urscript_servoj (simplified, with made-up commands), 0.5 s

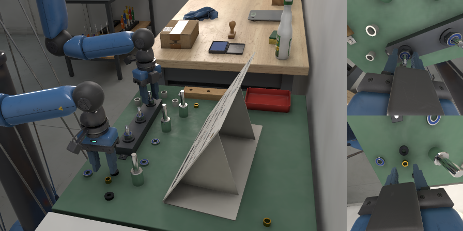R joints -9 -13 113 0 -100 -80, 350 -172 57, 0 0 -100, 100 -1 0, 40. L joints 0 -11 111 0 -100 -34, 363 214 58, 0 0 -100, -57 -82 0, 37. Torso joints 762. Base. Camera 743 -810 669, -23 81 -54, 97 24 -7
right: servoj([-0.1631, -0.2286, 1.9675, -0.0030, -1.7395, -1.3973])
right: rq_move(147)
left: servoj([-0.0060, -0.2007, 1.9459, 0.0008, -1.7452, -0.5951])
left: rq_move(155)
set_torso([0.762])
set_base([0.000, 0.000, 0.0000])

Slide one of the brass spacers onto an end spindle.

left: servoj([0.0001, -0.1952, 2.0162, 0.0037, -1.8162, -0.6094])
left: rq_move(147)
set_base([0.000, 0.000, -0.0001])
